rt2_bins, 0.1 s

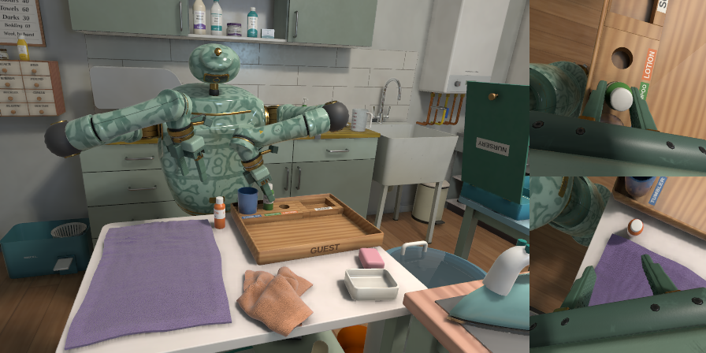R 384 -109 182, -18 23 -96, 81 59 -1, 66. L 349 139 75, 0 43 -90, 100 0 0, 32. Base. Camera 1315 -215 495, -89 31 -32, 32 95 4

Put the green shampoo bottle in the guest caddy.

0 128 128 128 128 128 128 102 128 128 126 128 128 128 203 128 128 128
